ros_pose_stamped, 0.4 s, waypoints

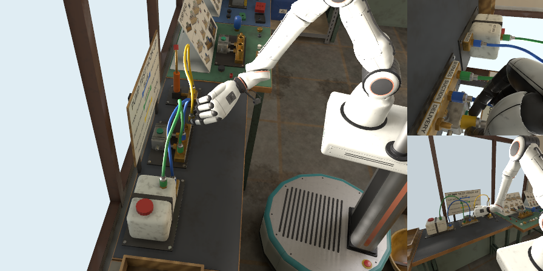R 668 168 103, 83 9 -55, -6 100 7, 2, tips 16 53 175, 24 89 177, 9 63 89, -14 61 79, -31 59 73. Camera 352 1202 1115, 18 -67 -72, -95 -30 4
pose: {position: {x: 0.6681, y: 0.1682, z: 0.1035}, orientation: {x: -0.011, y: 0.881, z: 0.046, w: 0.471}}
gripper: {position: 0.0021}
thumb: {thumb_x: 0.0165, thumb_y: 0.0526, thumb_z: 0.1754}
index: {index_x: 0.0237, index_y: 0.0887, index_z: 0.1770}
middle: {middle_x: 0.0090, middle_y: 0.0634, middle_z: 0.0893}
ring: {ring_x: -0.0142, ring_y: 0.0614, ring_z: 0.0794}
little: {little_x: -0.0310, little_y: 0.0590, little_z: 0.0726}

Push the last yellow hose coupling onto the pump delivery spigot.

pose: {position: {x: 0.6680, y: 0.1681, z: 0.1038}, orientation: {x: -0.009, y: 0.879, z: 0.043, w: 0.474}}
gripper: {position: 0.0000}
thumb: {thumb_x: 0.0221, thumb_y: 0.0764, thumb_z: 0.1666}
index: {index_x: 0.0264, index_y: 0.0653, index_z: 0.1682}
middle: {middle_x: 0.0090, middle_y: 0.0635, middle_z: 0.0893}
ring: {ring_x: -0.0145, ring_y: 0.0619, ring_z: 0.0789}
little: {little_x: -0.0304, little_y: 0.0589, little_z: 0.0727}
